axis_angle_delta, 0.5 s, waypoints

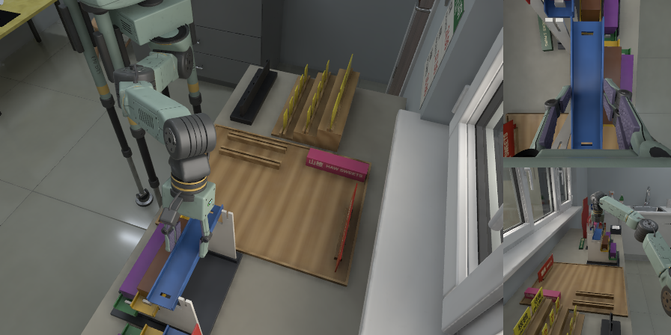R 816 -380 224, 14 -27 -95, -89 -45 0, 53. Base. Camera 1171 -540 897, -47 44 -76, 69 73 0

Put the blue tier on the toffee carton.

position: 0.4 -0.1 -0.9; rotation: -0.01 -1.00 0.02 0.7; gripper: 4.7
base: 0.0 0.0 0.0
